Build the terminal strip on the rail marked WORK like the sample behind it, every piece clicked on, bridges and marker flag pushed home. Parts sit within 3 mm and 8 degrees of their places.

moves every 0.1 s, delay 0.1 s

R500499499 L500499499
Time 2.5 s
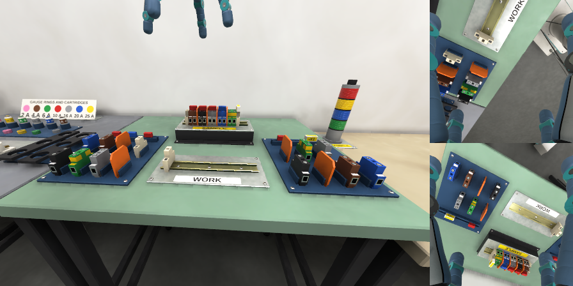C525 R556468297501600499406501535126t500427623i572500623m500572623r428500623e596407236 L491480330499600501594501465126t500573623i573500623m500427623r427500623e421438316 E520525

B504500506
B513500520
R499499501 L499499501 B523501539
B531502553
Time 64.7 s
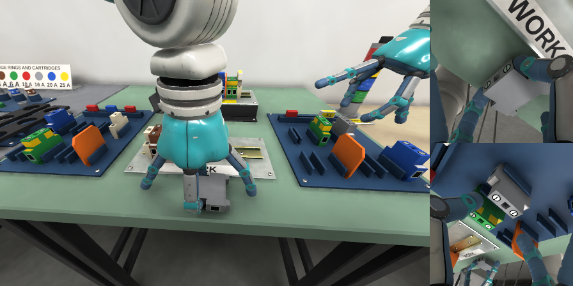C536 R573531324466594503493500400050t500468623i597500608m500532623r403500608e627451266 L498546290500600500507500600035t500524622i582500619m500476622r425500621e437459310 E507536

hold
hold
L500499499
hold
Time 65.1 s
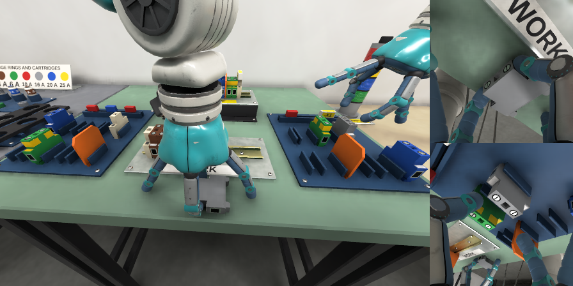C536 R573531324466594503493500400050t500468623i597500608m500532623r403500608e627451266 L498547290500600500507500600035t500524622i582500619m500476622r425500621e437460310 E507536

hold
hold
Lt500494498m500509497
Lt500500501m500501500
Lt500501500m500499500
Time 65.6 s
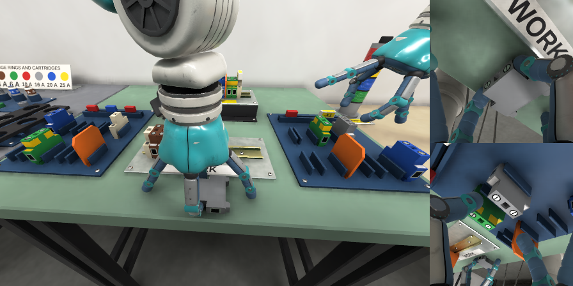C536 R573531324466594503493500400050t500468623i597500608m500532623r403500608e627451266 L498547290500600500507500600036t500525623i582500619m500476623r425500621e437460310 E507536

Lm500500499
L500497499t500499499m500501500
L501495499i501500499m500501500r499500499
L502493499
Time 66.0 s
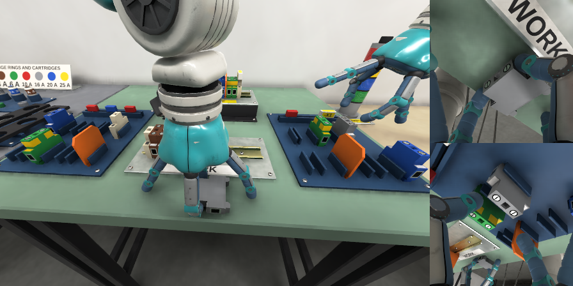C536 R573531324466594503493500400050t500468623i597500608m500532623r403500608e627451266 L498546289500600500507500600039t500526623i582500619m500474623r425500621e437460310 E507536

L503490499
L504489499t500498499m500502499r499500500e504491499
L505489499
L507491499
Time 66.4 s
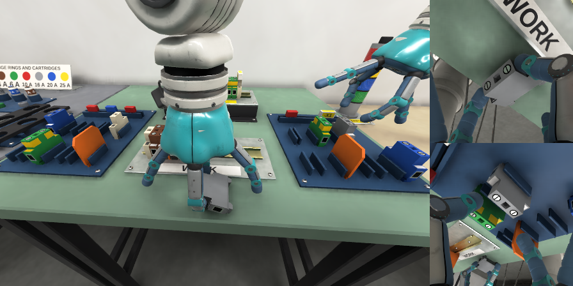C536 R573531324466594503493500400050t500468623i597500608m500532623r403500608e627451266 L499543289500600500507500600038t500526623i583500619m500474623r423500621e438458310 E507536

L508491499t500498500m500502499
L508492499m500503499
L508492499
L509493498t500498499
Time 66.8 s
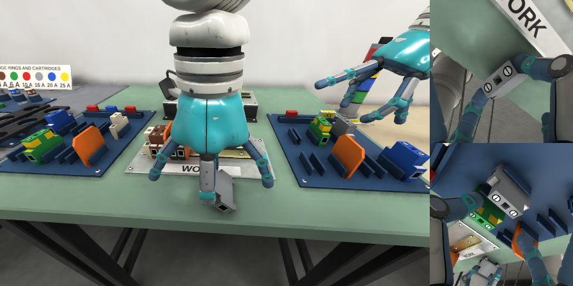C536 R573531324466594503493500400050t500468623i597500608m500532623r403500608e627451266 L503540289500600500508500600038t500525623i583500618m500474623r423500621e440456309 E507536

L510495498
L510496499
L510497499t500498499m500504499
L510498498
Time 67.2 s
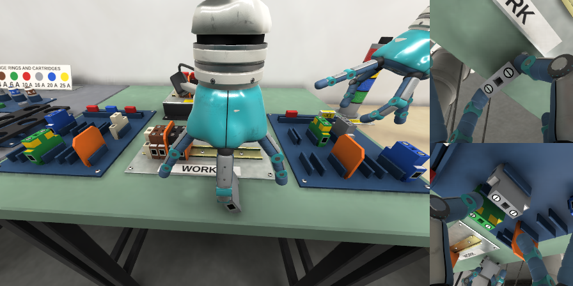C536 R573531324466594503493500400050t500468623i597500608m500532623r403500608e627451266 L507538289500600500507500600038t500525622i583500618m500474623r423500621e444455309 E507536

L509498498t500497499
L509498499
L510499499m500504499
L509499499
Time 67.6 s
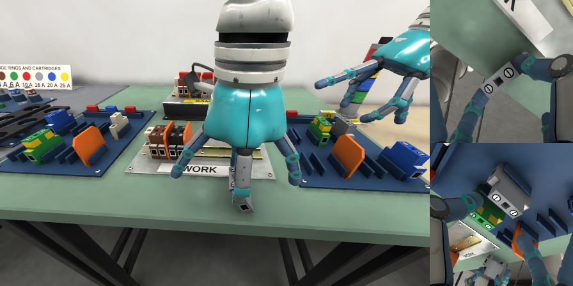C536 R573531324466594503493500400050t500468623i597500608m500532623r403500608e627451266 L511538289500600500507500600037t500525622i583500618m500475623r423500621e447456308 E507536

hold
hold
hold
Lm500505499
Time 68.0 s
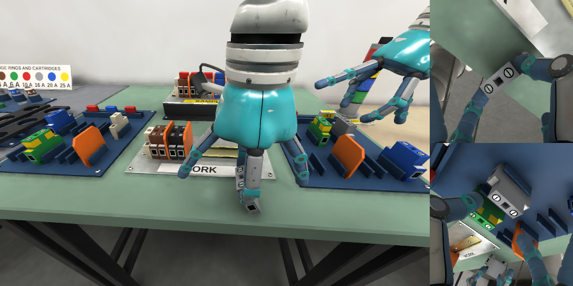C536 R573531324466594503493500400050t500468623i597500608m500532623r403500608e627451266 L513538289500600500507500600037t500525622i583500618m500475623r423500621e450457308 E507536

hold
hold
hold
L500499499m500505498
L501500499500500501500
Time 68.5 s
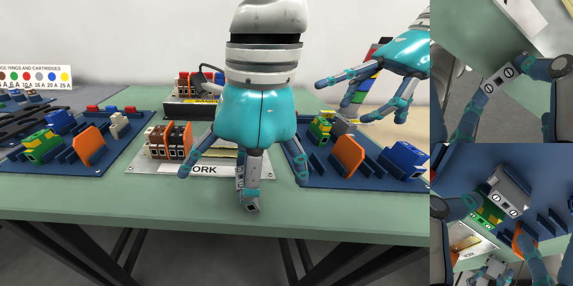C536 R573531324466594503493500400050t500468623i597500608m500532623r403500608e627451266 L513538289500600500507500600037t500525622i583500618m500475623r423500621e449457308 E507536

L506500499501500507500
L511499499501500513500
L514499498501500516500
L514499498501500515500t500496499
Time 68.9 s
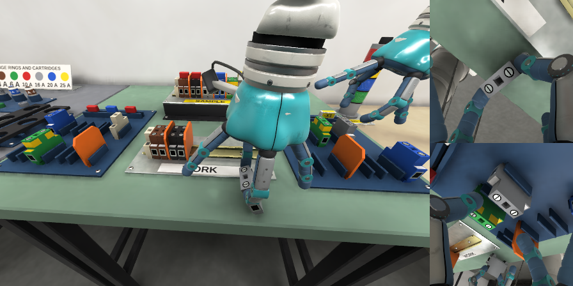C536 R573531324466594503493500400050t500468623i597500608m500532623r403500608e627451266 L515539289490600501507500600037t500525622i583500618m500475623r423500621e457457306 E507536

L509500498501500509500
L505500498
hold
hold
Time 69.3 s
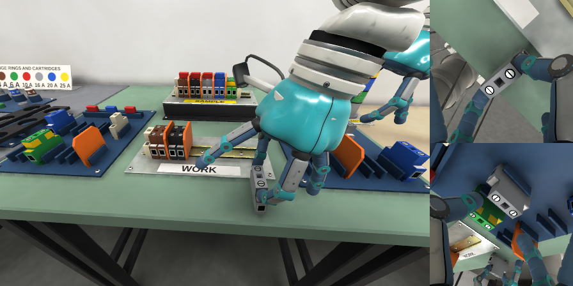C536 R573531324466594503493500400050t500468623i597500608m500532623r403500608e627451266 L519538288476597502507500600037t500525623i583500618m500476622r423500621e468458302 E507536

hold
hold
hold
Lt500495499m500504499
R500502500 Lt500486495i511500492m500519492r483500489
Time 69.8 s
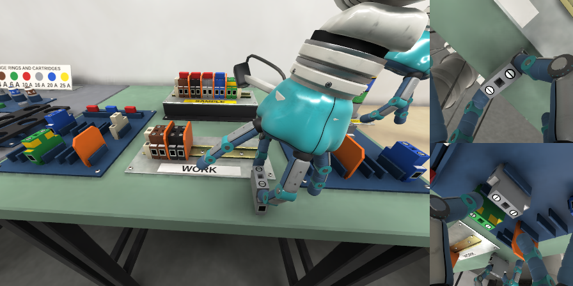C536 R573531324466594503493500400050t500468623i597500608m500532623r403500608e627451266 L519538288476597502507500600036t500525623i583500618m500475622r423500621e468458302 E507536

R499507500 L500499499t500474486i507500495m500535478r487500493
R499511500 Lt500466476i501500499m500545462r494500497
R500512500 Li494500504m500544463r504500503
R500510499t500506500m500495500 L500495499t500468477m500543464
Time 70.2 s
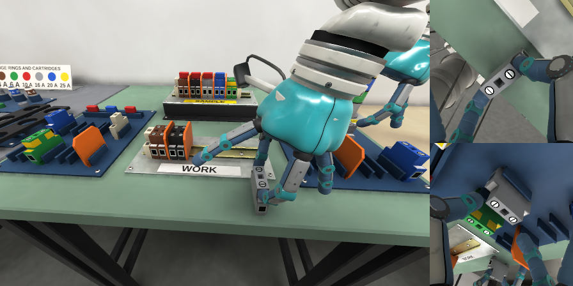C536 R573534324466594503493500400050t500468623i597500608m500532623r403500608e627453267 L519538288476597502507500600033t500523622i589500614m500477622r411500614e468458302 E507536

R500507499 L500489499t500469479i494500503m500543465r506500503
R500503499t500506500m500494500 L495484504t500469479i494500503m500544464r506500503
Rt500506500m500494500 L487482513500500501500t500468478i494500503m500544463r506500503
Rm500494500 L480484522i495500503r505500503
